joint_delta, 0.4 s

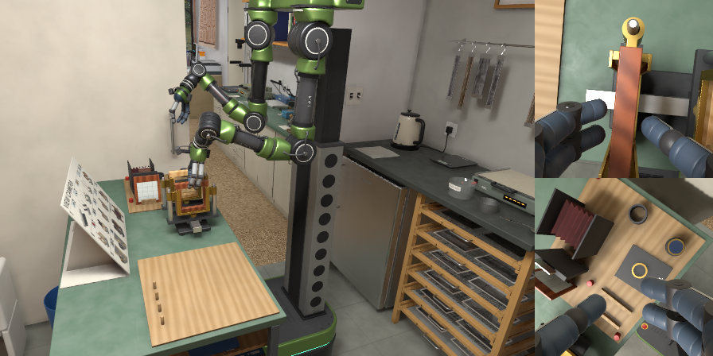R joints 32 -5 137 46 -99 125, 432 -330 1184, 25 0 -97, -74 -65 -19, 27, tips 0 -23 145, 12 22 147, -12 22 147. L joints -5 -5 118 35 -95 99, 472 136 1065, 24 6 -97, 1 -100 -6, 27, tips 0 23 146, 12 -22 146, -12 -22 147. Torso joints 821. Base. Camera 723 1384 1605, -37 -85 -38, -92 39 4

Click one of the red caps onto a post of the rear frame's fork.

R500500500500500500501t500499500i500500500m500500500 L481511547497462548501t500500500i500500500m500500500 B500500500
